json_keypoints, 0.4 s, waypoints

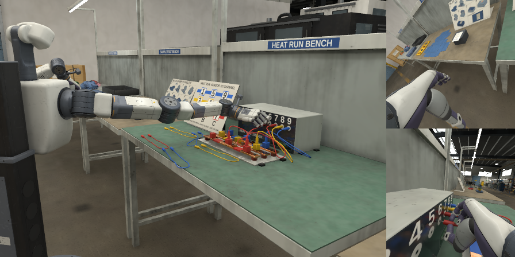R 439 -940 927, 11 -72 -68, -70 -54 47, 0, tips 17 35 106, 19 57 108, 7 44 66, -10 42 58, -21 41 53. L 582 128 1003, 0 0 -100, -100 0 0, 96, tips 15 12 123, 21 -106 124, 4 -106 125, -13 -107 122, -28 -104 102. Base. Camera -1006 -824 1252, 96 16 -23, 16 -99 0
{"right": {"points": [426.3, -853.5, 1008.5, 446.3, -935.0, 922.1, 432.3, -945.9, 931.5], "thumb": [17.1, 35.4, 106.3], "index": [19.0, 57.0, 108.3], "middle": [6.7, 43.9, 65.7], "ring": [-10.4, 41.8, 57.9], "little": [-21.4, 41.2, 52.9]}, "left": {"points": [581.9, 127.8, 1123.1, 523.9, 127.8, 1003.1, 639.9, 127.9, 1003.1], "thumb": [15.1, 12.0, 123.1], "index": [21.1, -105.7, 124.2], "middle": [4.0, -106.2, 125.3], "ring": [-12.5, -106.9, 121.5], "little": [-28.1, -104.4, 102.2]}, "base": [0.0, 0.0, 0.000]}

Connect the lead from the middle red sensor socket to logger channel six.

{"right": {"points": [429.8, -853.5, 1011.0, 449.7, -935.2, 924.8, 435.8, -946.1, 934.2], "thumb": [17.7, 40.4, 104.2], "index": [19.0, 51.0, 105.3], "middle": [6.8, 44.9, 63.7], "ring": [-10.4, 42.7, 56.9], "little": [-21.4, 41.2, 51.8]}, "left": {"points": [582.0, 127.9, 1123.0, 524.0, 127.8, 1003.0, 640.0, 127.9, 1003.0]}}
